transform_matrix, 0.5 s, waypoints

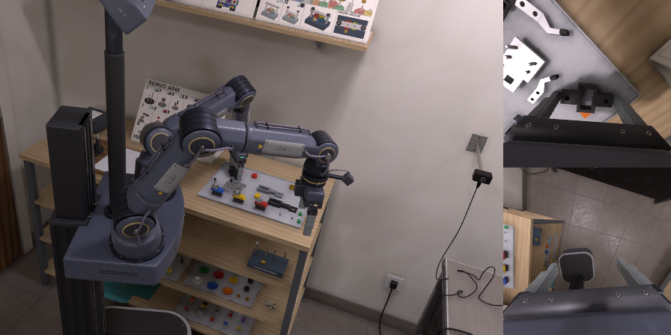R 528 -189 359, 0 0 -100, 0 -100 0, 110. L 356 550 19, -1 0 -100, -32 95 0, 100. Base. Camera 272 -1218 1136, 7 85 -52, 99 -1 13
right matrix: 1.000 -0.001 -0.001 0.528 -0.001 -1.000 -0.001 -0.189 -0.001 0.001 -1.000 0.359; gripper: 0.110
left matrix: -0.948 -0.319 -0.006 0.356 -0.319 0.948 0.001 0.550 0.005 0.002 -1.000 0.019; gripper: 0.100
base: 0.000 0.000 0.000

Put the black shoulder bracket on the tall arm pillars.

right matrix: 1.000 -0.001 0.000 0.528 -0.001 -1.000 -0.001 -0.189 0.000 0.001 -1.000 0.359
left matrix: -0.948 -0.319 -0.006 0.356 -0.319 0.948 0.000 0.550 0.005 0.002 -1.000 0.025; gripper: 0.081
